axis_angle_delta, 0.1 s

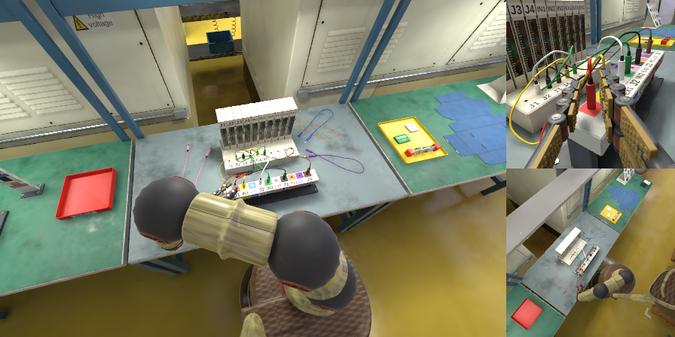R 419 182 157, 55 -82 -12, -83 -56 1, 23. Base. Camera 42 182 921, 50 -12 -86, -23 -97 1

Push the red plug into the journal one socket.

position: -0.7 1.2 2.8; rotation: 0.82 0.54 -0.18 2.8; gripper: 3.9
base: 0.0 0.0 0.0
